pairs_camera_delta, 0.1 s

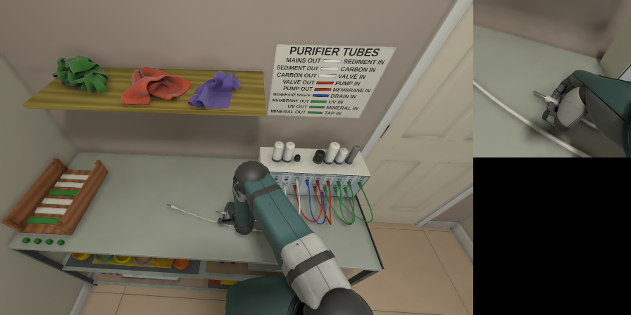R -64 290 1083, -48 51 71, 16 -75 64, 0, tips 18 37 104, 18 59 106, 7 44 68. Base. Head 2 48. Camera 1794, 0 -67 -74

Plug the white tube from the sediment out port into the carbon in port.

position x=-1 y=+1 z=+1 rotation rx=-0.2 ry=+0.0 rz=+0.0 thumb thumb_x=+1 thumb_y=+18 thumb_z=-11 index index_x=+4 index_y=-18 index_z=-11 middle middle_x=+0 middle_y=+0 middle_z=-3 | base forward=+0 left=+0 turn_left=+0.0
